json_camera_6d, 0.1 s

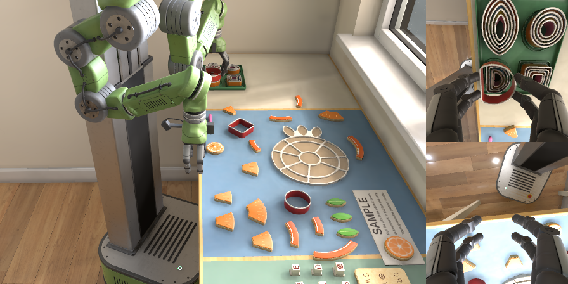R -51 56 1192, -1 80 60, 5 -59 80, 53, tips 18 -34 146, 18 35 146, -18 35 146, -18 -35 147. L 0 -286 1665, -2 81 59, 100 -1 4, 57, tips 19 37 147, 18 -36 147, -18 -36 147, -18 36 146. Base. Camera 825, 2 -80 -60
{"right": {"position": [-0.051, 0.056, 1.192], "rotation": [-0.999, -0.043, 0.034, 0.052, -0.594, 0.803], "gripper": 0.053, "thumb": [0.018, -0.034, 0.146], "index": [0.018, 0.035, 0.146], "middle": [-0.018, 0.035, 0.146], "ring": [-0.018, -0.035, 0.147]}, "left": {"position": [0.000, -0.286, 1.665], "rotation": [-0.034, -0.593, 0.805, 0.999, -0.008, 0.036], "gripper": 0.057, "thumb": [0.019, 0.037, 0.147], "index": [0.018, -0.036, 0.147], "middle": [-0.018, -0.036, 0.147], "ring": [-0.018, 0.036, 0.146]}, "base": [0.000, 0.000, 0.000]}

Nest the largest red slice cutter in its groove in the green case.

{"right": {"position": [-0.051, 0.056, 1.192], "rotation": [-0.999, -0.043, 0.033, 0.052, -0.594, 0.803], "gripper": 0.053, "thumb": [0.018, -0.034, 0.146], "index": [0.018, 0.035, 0.146], "middle": [-0.018, 0.034, 0.146], "ring": [-0.018, -0.034, 0.147]}, "left": {"position": [0.001, -0.277, 1.671], "rotation": [-0.017, -0.591, 0.806, 1.000, 0.009, 0.028], "gripper": 0.042, "thumb": [0.019, 0.034, 0.146], "index": [0.018, -0.034, 0.146], "middle": [-0.018, -0.033, 0.146], "ring": [-0.018, 0.032, 0.146]}, "base": [0.000, 0.000, 0.000]}
